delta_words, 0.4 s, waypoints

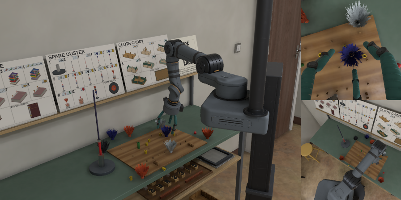R 69 812 1690, -19 94 27, 40 -18 90, 98. Base. Camera 888, -1 35 94, 100 4 0

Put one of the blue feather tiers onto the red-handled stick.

R left 2 down 11 away 4 tipaway 0 B500500500
